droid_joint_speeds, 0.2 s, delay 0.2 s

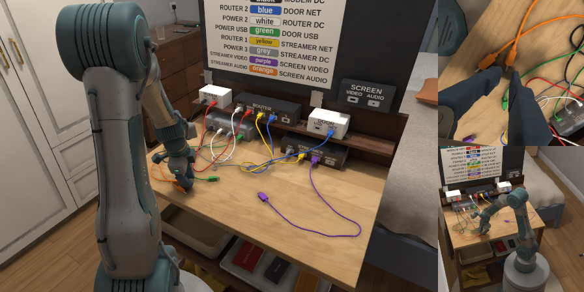R joints -22 12 132 -15 20 108, 453 151 23, 29 3 -96, 91 29 29, 19. Torso joints 22. Base. Camera -169 -275 645, 74 37 -56, 41 -91 -5

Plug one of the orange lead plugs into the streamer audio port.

[-0.07, -0.01, -0.03, -0.01, 0.08, 0.12, 0.67, 0.000, 0.000, 0.000, 0.00]
